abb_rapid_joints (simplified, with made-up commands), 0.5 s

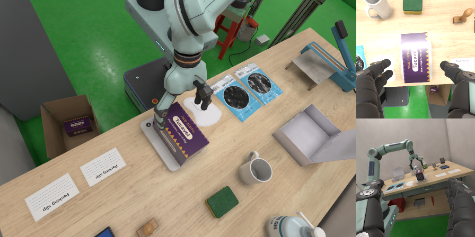R joints 2 25 -3 99 31 105 -43, 542 -44 1188, -13 99 -7, 91 9 -40, 152, tips 0 -92 177, 15 90 178, -15 90 178. L joints 68 11 51 85 -70 93 139, 462 619 1097, 0 24 -97, 100 0 0, 122, tips 0 73 177, 15 -71 178, -15 -71 178. Torso joints 443. Camera 708 782 1576, -40 -28 -87, -79 58 18
T_ROB_R: MoveAbsJ [1.7,25.1,-2.8,99.3,31.4,105.0,-42.8], v10, fine, tool0;
T_ROB_R: g_MoveTo 152.3;
T_ROB_R: Set_thumb [0.0,-91.8,176.7];
T_ROB_R: Set_index [15.2,90.1,178.2];
T_ROB_R: Set_middle [-15.2,90.1,178.2];
T_ROB_L: MoveAbsJ [68.1,11.4,50.6,85.5,-69.7,93.3,138.7], v10, fine, tool0;
T_ROB_L: g_MoveTo 122.0;
T_ROB_L: Set_thumb [0.0,73.1,176.6];
T_ROB_L: Set_index [15.2,-71.4,178.0];
T_ROB_L: Set_middle [-15.2,-71.3,177.9];
Set_torso [443.0];

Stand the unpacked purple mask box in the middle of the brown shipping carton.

T_ROB_L: MoveAbsJ [69.1,13.5,49.0,89.7,-68.8,85.9,143.5], v100, fine, tool0;
T_ROB_L: g_MoveTo 109.4;
T_ROB_L: Set_thumb [0.0,67.1,176.7];
T_ROB_L: Set_index [15.2,-64.7,178.0];
T_ROB_L: Set_middle [-15.2,-63.4,177.8];
